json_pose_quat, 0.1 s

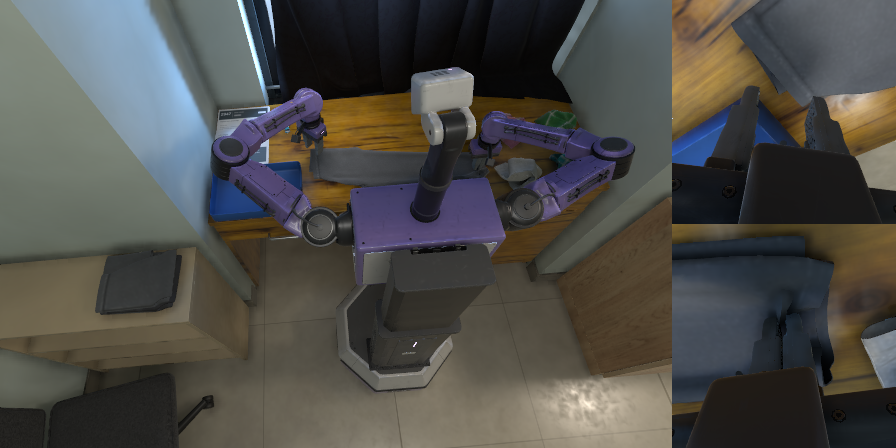R 431 -319 17, 0 0 -100, 1 -100 0, 6. L 500 265 110, 0 1 -100, -70 -71 0, 40. Base. Camera -386 203 1179, 47 1 -88, -7 -100 -4
{"right": {"position": [0.431, -0.319, 0.017], "rotation": [0.002, 1.000, 0.006, 0.002], "gripper": 0.006}, "left": {"position": [0.500, 0.265, 0.110], "rotation": [0.002, -0.925, 0.380, 0.002], "gripper": 0.040}, "base": [0.000, 0.000, 0.000]}

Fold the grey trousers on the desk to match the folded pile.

{"right": {"position": [0.431, -0.319, 0.014], "rotation": [0.002, 1.000, 0.005, 0.001], "gripper": 0.008}, "left": {"position": [0.501, 0.265, 0.110]}}
